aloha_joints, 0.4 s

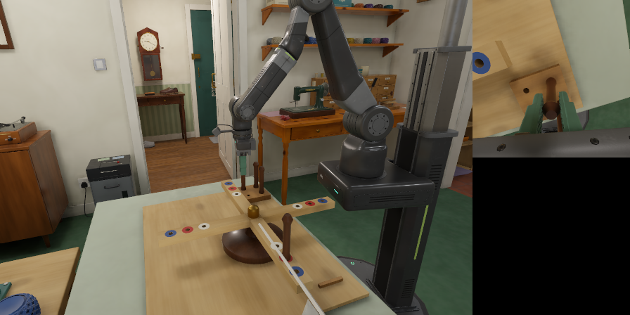R joints -5 38 102 0 40 5, 481 -32 106, 0 0 -100, 0 -100 0, 20. Torso joints 451. Base. Camera 569 852 470, -7 -94 -33, -100 8 -3
[-0.080, 0.666, 1.788, -0.006, 0.690, 0.089, 0.19, 0.451, 0.000, 0.000, 0.000]

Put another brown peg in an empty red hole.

[-0.081, 0.627, 1.780, -0.005, 0.737, 0.090, 0.00, 0.451, 0.000, 0.000, 0.000]
